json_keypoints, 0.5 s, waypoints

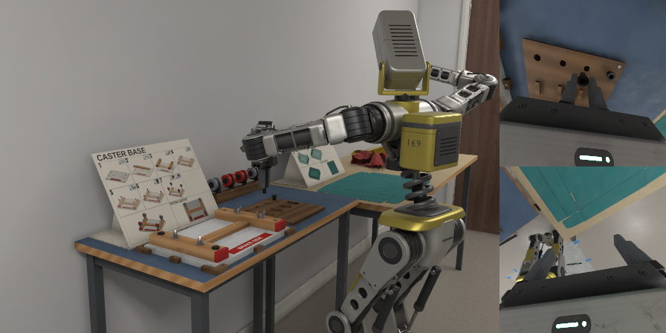R 292 -408 318, 0 0 -100, 0 -100 0, 110. L 488 187 88, 1 0 -100, 28 -96 0, 21. Base. Camera -857 1342 506, 76 -62 -19, -63 -78 0
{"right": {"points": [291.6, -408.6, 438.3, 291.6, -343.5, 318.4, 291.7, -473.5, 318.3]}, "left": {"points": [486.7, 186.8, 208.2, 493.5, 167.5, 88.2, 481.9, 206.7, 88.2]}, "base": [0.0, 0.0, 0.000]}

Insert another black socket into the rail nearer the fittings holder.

{"right": {"points": [291.6, -408.8, 438.6, 291.6, -343.7, 318.6, 291.7, -473.7, 318.6]}, "left": {"points": [451.8, 318.2, 238.2, 455.0, 308.8, 118.2, 449.3, 327.9, 118.2]}, "base": [0.0, 0.0, 0.001]}
